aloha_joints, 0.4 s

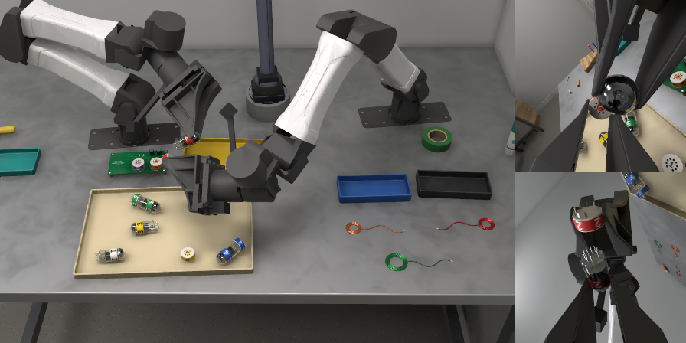R joints 67 -66 164 6 128 -50, 262 -164 167, 87 46 -19, -38 38 -84, 21. L joints 48 41 94 -21 32 107, 291 -205 130, -31 -92 -22, -53 36 -77, 24. Camera 1167 -111 955, -71 5 -70, 9 100 -2
[0.836, 0.717, 1.648, -0.369, 0.550, 1.864, 0.32, 1.161, -1.151, 2.859, 0.103, 2.233, -0.880, 0.27]

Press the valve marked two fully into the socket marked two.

[0.839, 0.727, 1.642, -0.380, 0.543, 1.864, 0.18, 1.147, -1.156, 2.874, 0.078, 2.215, -0.892, 0.14]
